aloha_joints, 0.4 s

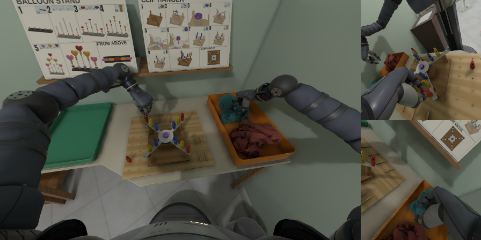R joints 66 64 -62 107 68 -64 23, 564 -287 221, 0 0 -100, 95 32 0, 8, tips 15 31 125, 16 63 126, 6 44 74, -10 40 66, -21 39 60. L joints 88 33 -97 60 129 -89 -101, 567 185 184, 0 0 -100, 59 81 0, 0, tips 15 -36 124, 16 -55 125, 7 -45 63, -10 -43 56, -22 -41 51. Torso joints 711. Base. Head 0 49. Camera 128 -1 639, 66 0 -75, 0 -100 0
[1.540, 0.570, -1.695, 1.054, 2.256, -1.548, -1.768, 0.00, 0.015, -0.036, 0.124, 0.016, -0.055, 0.125, 0.007, -0.045, 0.063, -0.010, -0.043, 0.056, -0.022, -0.041, 0.051, 1.146, 1.119, -1.085, 1.864, 1.182, -1.115, 0.408, 0.08, 0.015, 0.031, 0.125, 0.016, 0.063, 0.126, 0.006, 0.044, 0.074, -0.010, 0.040, 0.066, -0.021, 0.039, 0.060, 0.711, 0.000, 0.000, 0.000, 0.000, 0.853]

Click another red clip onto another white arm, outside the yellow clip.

[1.512, 0.559, -1.685, 1.017, 2.266, -1.555, -1.797, 0.00, 0.017, -0.048, 0.119, 0.018, -0.043, 0.121, 0.007, -0.045, 0.063, -0.010, -0.044, 0.056, -0.021, -0.041, 0.052, 1.146, 1.120, -1.085, 1.863, 1.183, -1.114, 0.407, 0.08, 0.015, 0.031, 0.125, 0.016, 0.063, 0.126, 0.006, 0.044, 0.074, -0.010, 0.040, 0.066, -0.021, 0.039, 0.060, 0.711, 0.000, 0.000, 0.000, 0.000, 0.853]
